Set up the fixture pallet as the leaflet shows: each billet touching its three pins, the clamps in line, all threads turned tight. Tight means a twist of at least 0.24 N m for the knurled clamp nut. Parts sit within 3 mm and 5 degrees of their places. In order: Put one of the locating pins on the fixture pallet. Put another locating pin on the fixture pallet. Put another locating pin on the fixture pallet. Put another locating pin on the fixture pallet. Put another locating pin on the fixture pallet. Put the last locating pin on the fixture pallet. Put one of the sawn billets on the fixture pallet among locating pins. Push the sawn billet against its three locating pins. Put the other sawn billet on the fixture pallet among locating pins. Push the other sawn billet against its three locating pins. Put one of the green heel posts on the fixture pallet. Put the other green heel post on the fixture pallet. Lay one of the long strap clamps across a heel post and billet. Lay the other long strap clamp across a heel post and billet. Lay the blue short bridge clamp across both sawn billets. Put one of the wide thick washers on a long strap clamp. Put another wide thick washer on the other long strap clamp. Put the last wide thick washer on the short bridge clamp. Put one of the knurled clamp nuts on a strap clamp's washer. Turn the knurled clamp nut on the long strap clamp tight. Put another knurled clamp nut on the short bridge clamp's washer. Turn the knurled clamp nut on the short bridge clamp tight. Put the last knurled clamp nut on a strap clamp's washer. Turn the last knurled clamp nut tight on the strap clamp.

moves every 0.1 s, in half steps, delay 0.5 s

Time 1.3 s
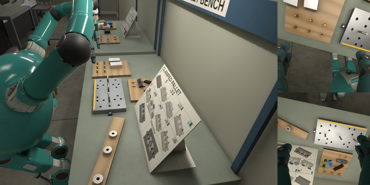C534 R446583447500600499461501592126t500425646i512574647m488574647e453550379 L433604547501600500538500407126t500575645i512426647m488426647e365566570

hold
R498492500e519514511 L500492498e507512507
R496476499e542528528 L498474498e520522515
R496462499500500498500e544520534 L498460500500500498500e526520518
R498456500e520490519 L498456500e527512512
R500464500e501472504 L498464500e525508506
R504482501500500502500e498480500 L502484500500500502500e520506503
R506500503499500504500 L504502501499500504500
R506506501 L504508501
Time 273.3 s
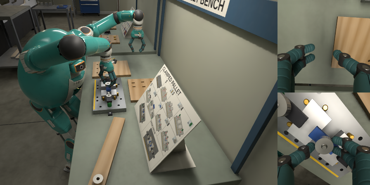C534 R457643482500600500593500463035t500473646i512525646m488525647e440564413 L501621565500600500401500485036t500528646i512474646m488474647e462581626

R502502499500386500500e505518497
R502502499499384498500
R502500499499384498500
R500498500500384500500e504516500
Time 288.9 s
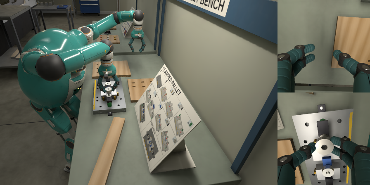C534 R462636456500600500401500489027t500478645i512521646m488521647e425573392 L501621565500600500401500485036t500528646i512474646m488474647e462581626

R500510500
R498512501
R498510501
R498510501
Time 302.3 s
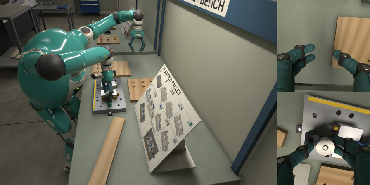C534 R462642456500600500442500582038t500472646i512527647m488527646e426573392 L501621565500600500401500485036t500528646i512474646m488474647e462581626

R499500503500396500500e503512498
R500500500500434500500
R500500500
hold
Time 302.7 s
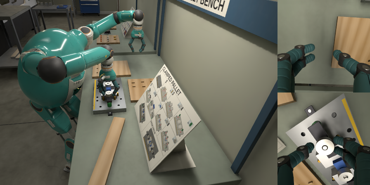C534 R462642456500600500403500523038t500472646i512527647m488527646e426575392 L501621565500600500401500485036t500528646i512474646m488474647e462581626

hold
R500500500500500500500t500504500i500495500m500496500
Rt500505500
Rt500505500i500495500m500496500
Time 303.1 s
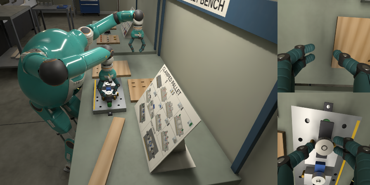C534 R462642457499600500407499463038t500472646i512527647m488527646e427577392 L501621565500600500401500485036t500528646i512474646m488474647e462581626

Rt500505500i500494500m500496500
Rt500501500m500495500
Rt500504499i500497499m500497500
Rt500512496i500492497m500493498
Rt500519493i500487495m500488496
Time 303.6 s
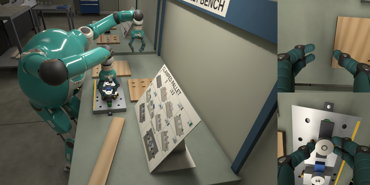C534 R462642457499600500407499463031t500476646i512523647m488525646e427577392 L501621565500600500401500485036t500528646i512474646m488474647e462581626

R500500500500508500500t500520492i500485495m500486495
R500500500500548500500t500520492i500484495m500485495
R499500498500590500500e496486500
R499500498500612500500
R499500498500616500500
R499500498500618500500e496486500
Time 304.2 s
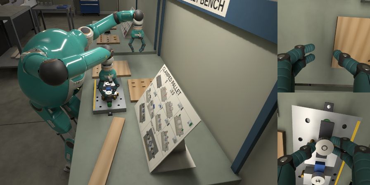C534 R462642457499600500407499464026t500478645i512521647m488522646e427577392 L501621565500600500401500485036t500528646i512474646m488474647e462581626

R497500499500618500500
R497500499500618500500e493480504
R497500499500618500500
R497498499500618500500
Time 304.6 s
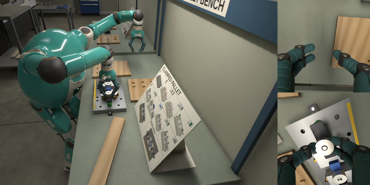C534 R462642456500600500408500538026t500478645i512520647m488522646e426575392 L501621565500600500401500485036t500528646i512474646m488474647e462581626

R497500499501616502500
R497500499501616502500e495484503
R498498501500618500500
R498498501500618500500
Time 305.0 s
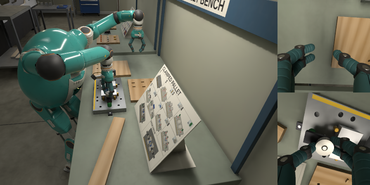C534 R462642456500600500459500591026t500478645i512520647m488522646e426572392 L501621565500600500401500485036t500528646i512474646m488474647e462581626

R498500501500618500500e498480508
R498500501500618500500
R499498503500618500500
R499500503501616502500e500486507
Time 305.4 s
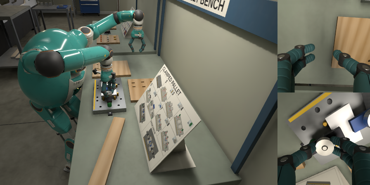C534 R461642456500600500553500585026t500479645i512520647m488522646e425569393 L501621565500600500401500485036t500528646i512474646m488474647e462581626

R499500503501618502500
R501498502500618500500
R501500502500618500500e499482510
R501500502500618500500
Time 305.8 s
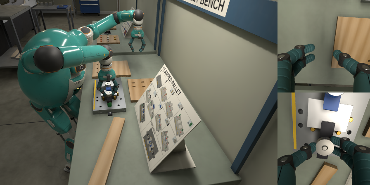C534 R461642457500600500597500525026t500479645i512521647m488522646e425566394 L501621565500600500401500485036t500528646i512474646m488474647e462581626

R501498502500608500500
R500498500500570500500
hold
hold
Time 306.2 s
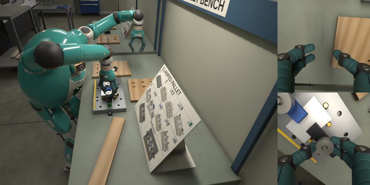C534 R461643457500600500575500434026t500479645i512521647m488522646e425562396 L501621565500600500401500485036t500528646i512474646m488474647e462581626

hold
Rt500510497i500492498m500492498
R500498500500494500500t500501500i500499500m500499500e498496501
R498500501500476500500t500499500i500501500m500501500e498496501
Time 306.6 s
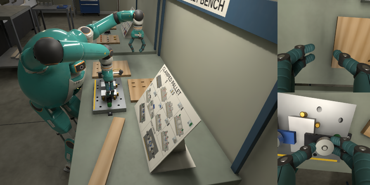C534 R462643457500600500532500405026t500479645i512521647m488522646e424560398 L501621565500600500401500485036t500528646i512474646m488474647e462581626

R498500501500454500500t500498500i500503500m500503500
R497500499501424502500t500497500i500503500m500503500
R499500498500402500500t500495499i500505499m500504499
R499500498500392500500t500496500i500504499m500502500e499512491
R497500499500388500500
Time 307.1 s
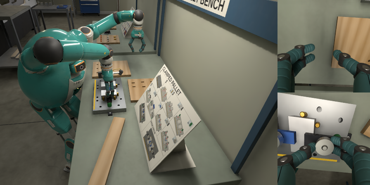C534 R462642457500600500536500407028t500477646i512522647m488523647e424560398 L501621565500600500401500485036t500528646i512474646m488474647e462581626

R497500499500388500500i500501500
R499500498500388500500i500499500e500514493
R501500497500388500500i500499500
R501500497500388500500
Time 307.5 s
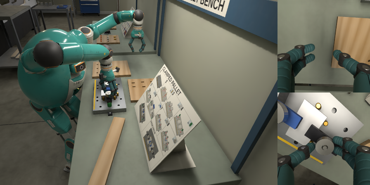C534 R461642457500600500588500452038t500473645i512527647m488527646e424563396 L501621565500600500401500485036t500528646i512474646m488474647e462581626

R501502497500388500500e501514494
R501500497500388500500
R502500499500388500500
R502500499499388498500e502512496
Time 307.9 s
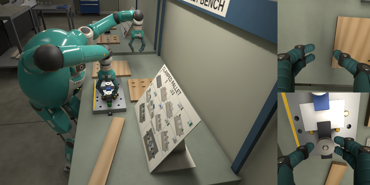C534 R461642457500600500595500532039t500472646i512528647m488528647e425566394 L501621565500600500401500485036t500528646i512474646m488474647e462581626

R502500499499388498500
R503500501500388500500
R503502501500388500500e503512498
R503500501500388500500
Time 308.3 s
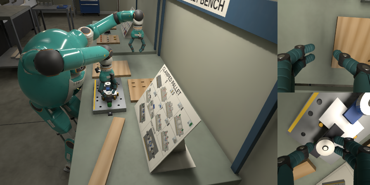C534 R461642456500600500541500591039t500472646i512528647m488528647e425570393 L501621565500600500401500485036t500528646i512474646m488474647e462581626

R501500502500388500500
R501500502500388500500e503510498
R503500501499388498500
R501500502499388498500
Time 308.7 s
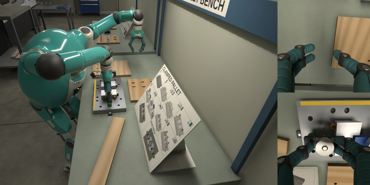C534 R461643456499600500469500595039t500472646i512528647m488528647e425572392 L501621565500600500401500485036t500528646i512474646m488474647e462581626

R501500502500388500500e504512500
R501500502500396500500
R501500502500434500500
R498500501500476500500
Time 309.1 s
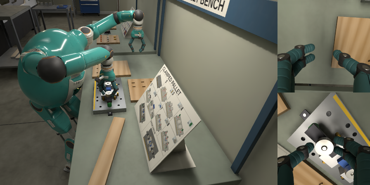C534 R462642456499600500409499542039t500472646i512528647m488528647e426574392 L501621565500600500401500485036t500528646i512474646m488474647e462581626

hold
R500500500500500500500
hold
Rt500505500i500496500m500495500
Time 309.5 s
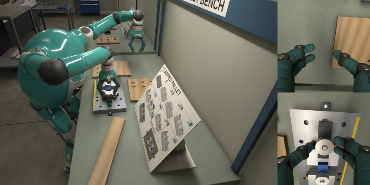C534 R462642457500600500405500467039t500472646i512528647m488528647e427577392 L501621565500600500401500485036t500528646i512474646m488474647e462581626

Ri500495500
Rt500506500i500495500m500495500
Rt500506500i500495500m500495500
Rt500500499i500499500m500498500
Rt500508497i500494498m500494498
Rt500515494i500489496m500489496
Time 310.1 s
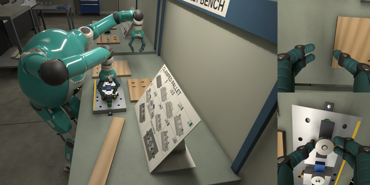C534 R462642457500600500407500463037t500473646i512527647m488527647e427577392 L501621565500600500401500485036t500528646i512474646m488474647e462581626

Rt500521492i500485495m500485495
R500500500500508500500
R499500498500548500500e494488499
R501500497500592500500
R501500497500612500500
R498500497500616500500e496486500
R498500497500616500500
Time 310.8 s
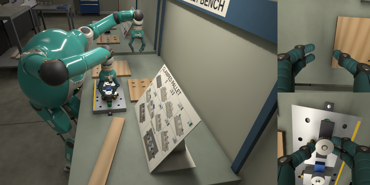C534 R462643457499600500407500464027t500478645i512522646m488522646e427577392 L501621565500600500401500485036t500528646i512474646m488474647e462581626

R498500497500618500500
R498500497500618500500e495486503
R499500498500618500500
R497500499500618500500
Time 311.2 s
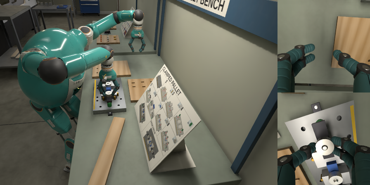C534 R462643456500600500402500518027t500478645i512522646m488522646e427576392 L501621565500600500401500485036t500528646i512474646m488474647e462580626

R497500499501616502500e497482507
R497500499501616502500
R497500499500618500500
R497500499500618500500
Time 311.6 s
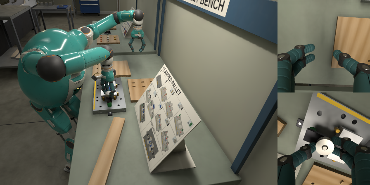C534 R462643456500600500449500586027t500478645i512522646m488522646e426573392 L501621565500600500401500485036t500528646i512474646m488474647e462581626

R498500501500618500500e497482507
R498500501500618500500
R498498501500618500500
R500500500501618502500e498482508
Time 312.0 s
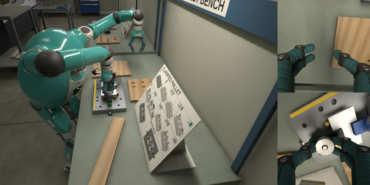C534 R461643456500600500543500590027t500478645i512522646m488522646e425569393 L501621565500600500401500485036t500528646i512474646m488474647e462580626

R501500502501618502500
R501498502500616500500
R501500502500616500500e500486507
R503500501500616500500
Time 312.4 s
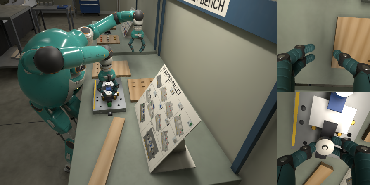C534 R461643456500600500593500536027t500478645i512523646m488522646e425567394 L501621565500600500401500485036t500528646i512474646m488474647e462581626

R502500499500610500500e496478509
R502500499500570500500
R502498499500526500500
hold
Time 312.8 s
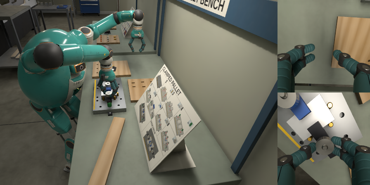C534 R461643457500600500588500452027t500478645i512523646m488522646e424564396 L501621565500600500401500485036t500528646i512474646m488474647e462581626

hold
R500500500500498500500t500514495i500488496m500489496
R500500500500494500500t500505499i500496499m500496499
R499498498500476500500t500499500i500501500m500501500
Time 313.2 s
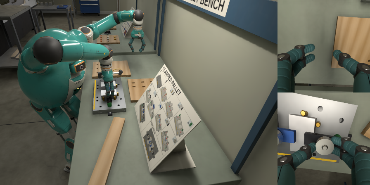C534 R461643457500600500534500406027t500478645i512522646m488522646e424560398 L501621565500600500401500485036t500528646i512474646m488474647e462581626

R499500498500454500500t500498500i500502500m500502500
R499500498500424500500t500497500i500503500m500503500
R499500498500402500500t500497500i500504500m500504500
R499500498500390500500i500502500e500514493
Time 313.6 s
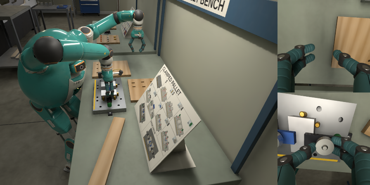C534 R461643457500600500534500406027t500478645i512523646m488522646e424560398 L501621565500600500401500485036t500528646i512474646m488474647e462581626

R497500499500388500500
R500500500500388500500t500499500m500501500
R499500498500388500500t500499500m500501500e501512494
R501500497500390500500t500499500
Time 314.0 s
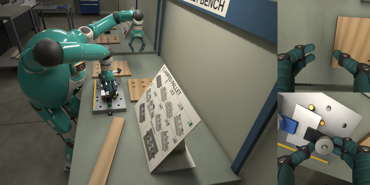C534 R461643457500600500569500428033t500475646i512525647m488524647e424562397 L501621565500600500401500485036t500528646i512474646m488474647e462581626

R501500497500388500500t500499500
R501502497500388500500e502514496
R502500499500390500500
R503500501500388500500
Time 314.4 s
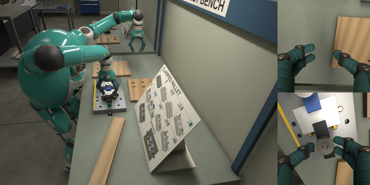C534 R461643457500600500600500502037t500473646i512527647m488527647e425565395 L501621565500600500401500485036t500528646i512474646m488474647e462581626

R502502499500388500500e502514496
R502500499499388498500
R500500500499388498500
R501498502500388500500e503512498
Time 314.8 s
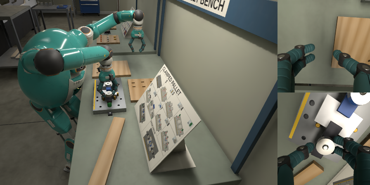C534 R461643456500600500567500574038t500472646i512527647m488527647e425568393 L501621565500600500401500485036t500528646i512474646m488474647e462581626

R503500501500388500500
R503500501500388500500e504508500
R501500502500388500500
R501500502500390500500
